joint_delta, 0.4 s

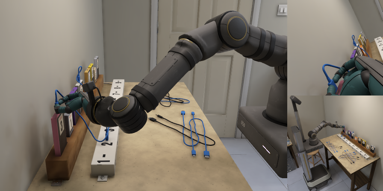R joints -10 63 21 67 64 -72 23, 715 84 998, 97 -4 -24, -2 -100 6, 2, tips 15 28 91, 16 48 92, 6 38 52. Torso joints 563. Base. Camera 522 713 1243, -4 -94 -33, -100 4 1

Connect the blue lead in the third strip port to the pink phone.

R504506499498495512510498t502523485i504479484m500500500 B500500500
